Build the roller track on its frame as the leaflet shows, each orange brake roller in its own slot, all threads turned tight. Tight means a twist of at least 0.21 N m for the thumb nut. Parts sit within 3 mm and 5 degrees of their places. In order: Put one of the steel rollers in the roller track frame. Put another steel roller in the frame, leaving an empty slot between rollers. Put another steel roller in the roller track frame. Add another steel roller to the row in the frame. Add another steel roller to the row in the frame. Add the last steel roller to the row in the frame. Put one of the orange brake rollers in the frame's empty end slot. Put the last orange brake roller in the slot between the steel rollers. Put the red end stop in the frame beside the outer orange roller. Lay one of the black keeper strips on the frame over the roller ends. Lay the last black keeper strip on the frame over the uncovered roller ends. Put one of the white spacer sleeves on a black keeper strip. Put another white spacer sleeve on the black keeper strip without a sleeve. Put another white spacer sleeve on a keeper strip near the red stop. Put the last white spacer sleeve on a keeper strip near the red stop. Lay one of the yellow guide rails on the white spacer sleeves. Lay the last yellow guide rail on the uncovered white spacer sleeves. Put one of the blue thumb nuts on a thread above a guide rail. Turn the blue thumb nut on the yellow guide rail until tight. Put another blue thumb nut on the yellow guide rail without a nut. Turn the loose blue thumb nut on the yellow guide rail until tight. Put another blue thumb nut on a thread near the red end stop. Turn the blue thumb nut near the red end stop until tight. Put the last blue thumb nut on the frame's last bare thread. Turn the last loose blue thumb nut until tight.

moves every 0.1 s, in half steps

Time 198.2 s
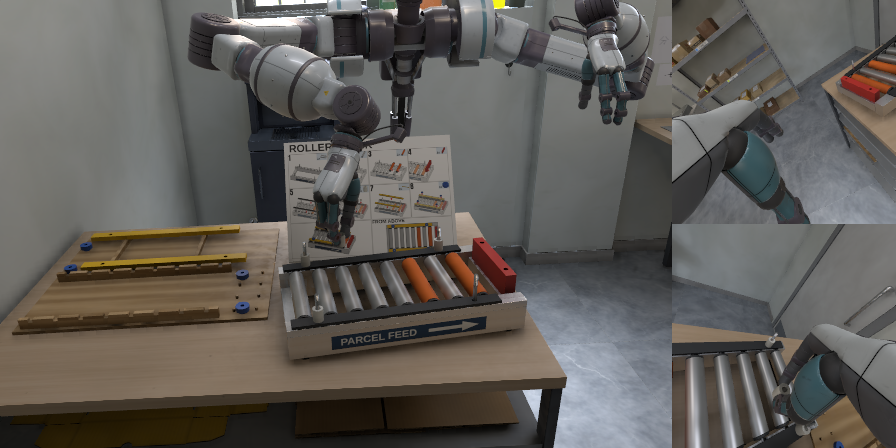C525 R503621504499600501447500415005t522540653i524574655m509556579e431536598 L653583580499600501496499600119t521514652i530370654m506370654e721584680

R604496456499482498500e575502450
R605496458499482498500e577502453
R605498458499484498500e579504457
R607498457497482499500e581504460
R607498457497482499500e582508462
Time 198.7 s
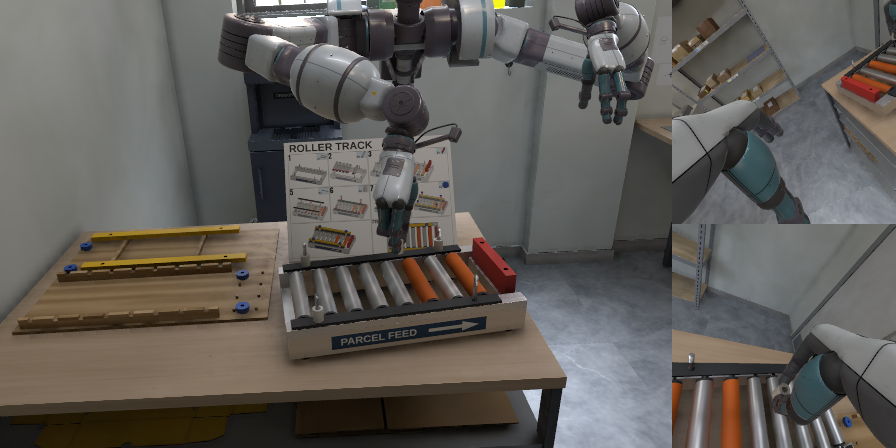C525 R531621493500600501461501408005t522540653i524574655m509556579e452536585 L653583580500600501496499600119t521514652i530370654m506370654e721584680

R605498458497482499500e584510465
R602500457500484500500e587512468
R601496456497484499500e588510472
R595502461497484499500e583514477
R567512472497488499500
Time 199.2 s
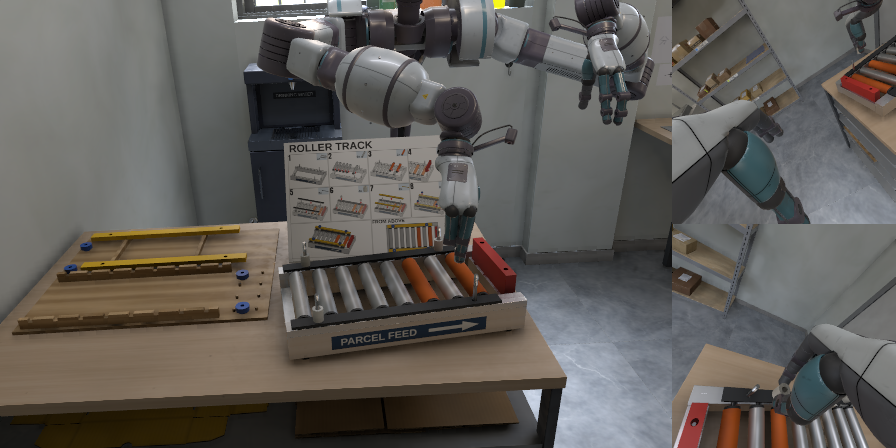C525 R558620482499600501476501403005t522540653i524574655m509556579e476539577 L653583580499600501496499600119t521514652i530370654m506370654e721584680

R535524485
R511524494499498498500
hold
hold
hold
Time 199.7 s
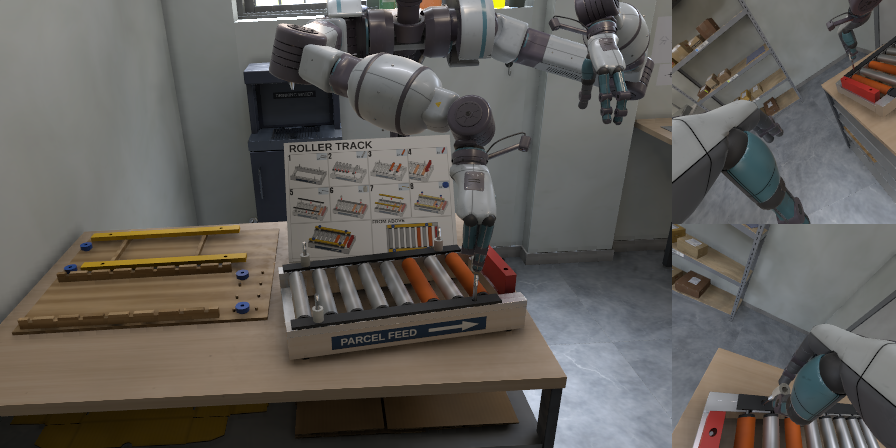C525 R563624479500600501478501402005t522540653i524574655m509556579e480542576 L653583580499600501496499600119t521514652i530370654m506370654e721584680

R500510500
R501518497499500498500
R501522497
R499516498
hold
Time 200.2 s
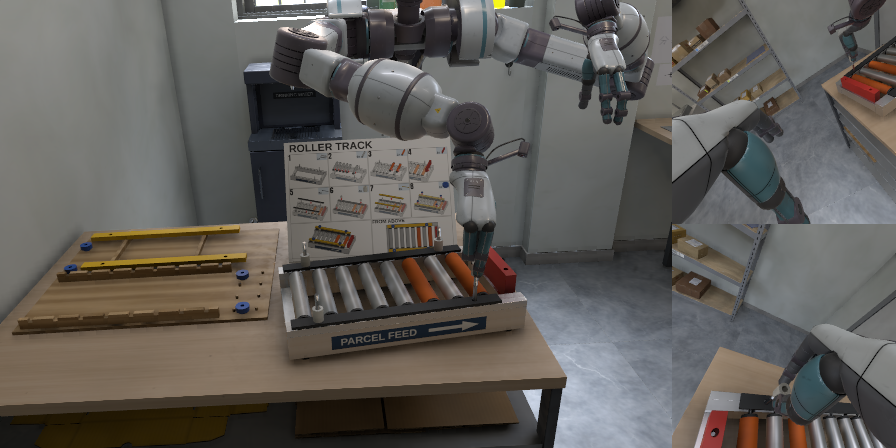C525 R563627479501600500478500402005t522540653i524573655m509556579e480544576 L653583580499600500496499600119t521514652i530370654m506370654e721584680

hold
hold
hold
R500516500
R500534500e506514499
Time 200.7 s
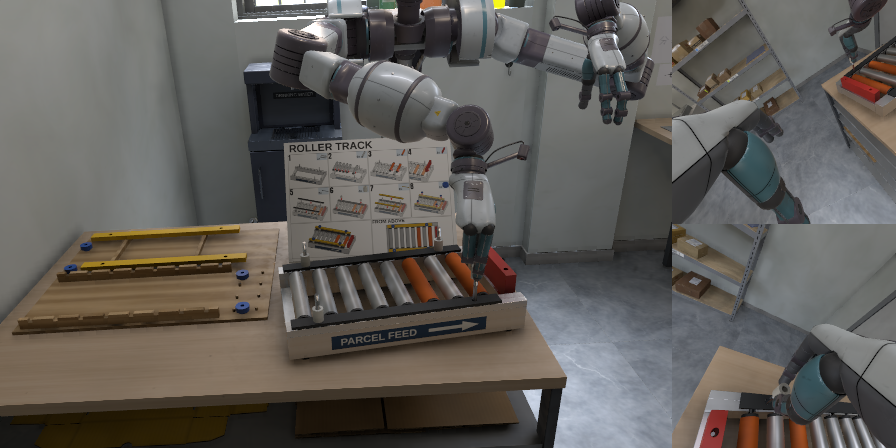C525 R563629479501600500478500402005t522540653i524574655m509556579e481545576 L653583580499600500496500600119t521514652i530370654m506370654e721584680

R501546502e508518498
R501544502
R501540502
R500528500
R500514500
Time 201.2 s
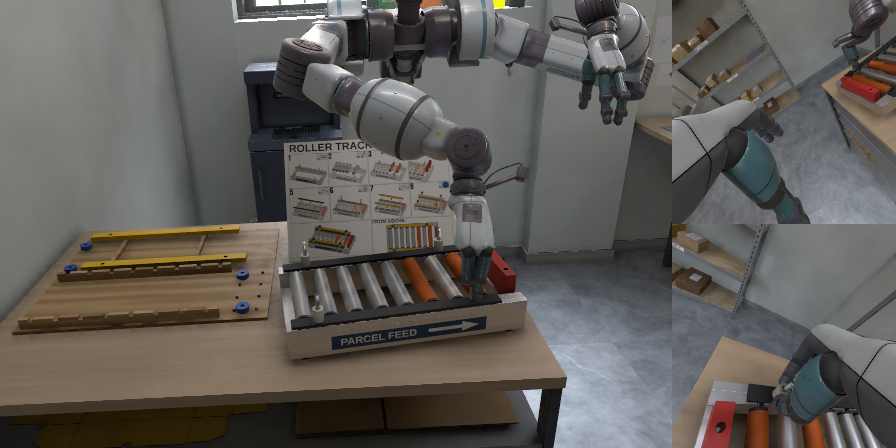C525 R563639479501600500478500402005t522540653i524574655m509556579e482551576 L653583580499600501496499600119t521514652i530370654m506370654e721584680

hold
hold
hold
Rt501506499i501493498
Rt500502499i500498499
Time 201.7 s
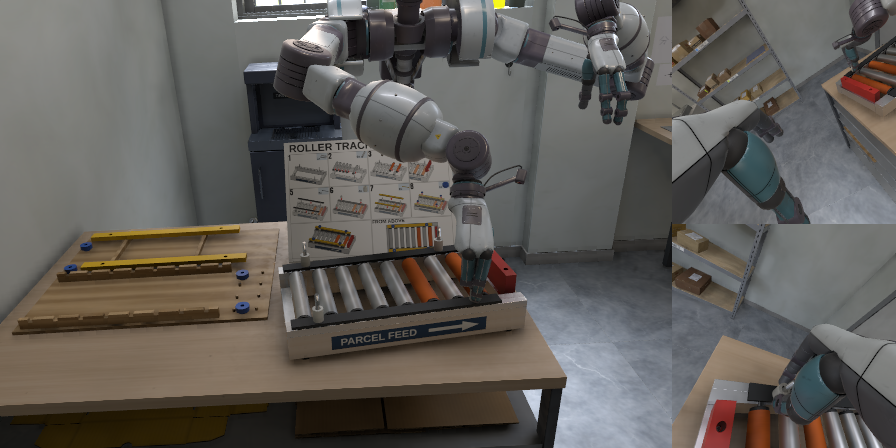C525 R563640479501600500478500402005t521539653i524574655m509556579e482551576 L653583580499600501496499600119t521514652i530370654m506370654e721584680

Rt500500499i500501500
Rt500499500
hold
Rt500499500i500501500
Rt500497500i499503500
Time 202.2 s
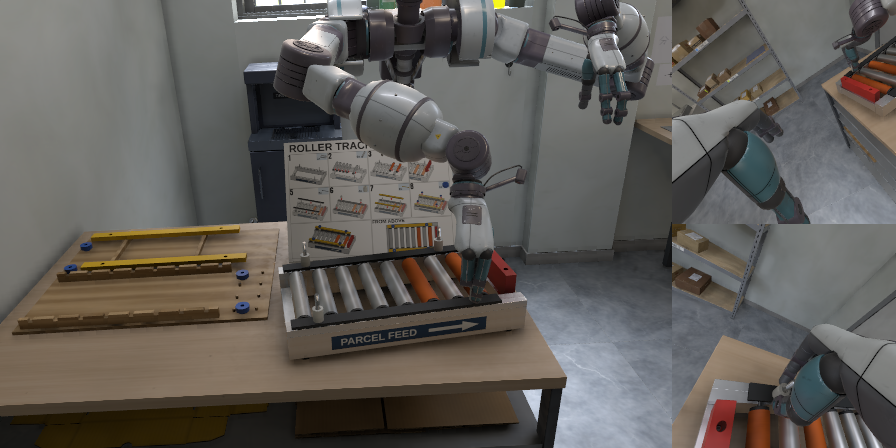C525 R563640479501600500478500402008t521538653i524576655m509556579e482551576 L653583580499600501496499600119t521514652i530370654m506370654e721584680

Ri499504500
Ri499504500m500500502
Rm500498505
R500496500i500502500m500498509
R500482500m500499505
